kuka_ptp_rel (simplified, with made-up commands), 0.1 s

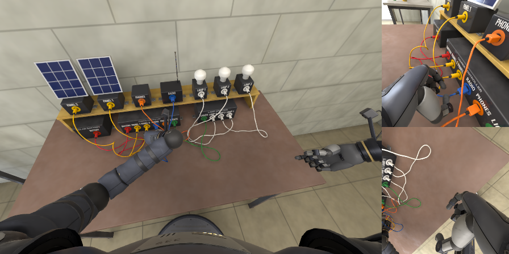R joints -28 57 35 109 102 -92 84, 348 -373 202, 0 97 -25, 24 -25 -94, 39, tips 15 10 116, 15 84 117, 6 44 74, -10 41 66, -21 39 59. L joints 25 16 -52 96 -21 -107 152, 545 173 54, 66 2 -75, 12 -99 8, 5, tips 18 -33 106, 18 -61 108, 7 -44 74, -9 -40 66, -21 -40 59. Torso joints 773. Base. Head 0 53. Camera 124 0 656, 61 0 -80, 0 -100 0

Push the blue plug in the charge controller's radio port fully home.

R: PTP_REL {A1 -0.04, A2 -0.03, A3 0.06, A4 0.05, A5 -0.01, A6 -0.01, A7 0.02}
R: GRIP(39.4)
L: PTP_REL {A1 0.74, A2 -1.18, A3 0.42, A4 -3.36, A5 -0.81, A6 1.20, A7 0.10}
L: GRIP(4.8)
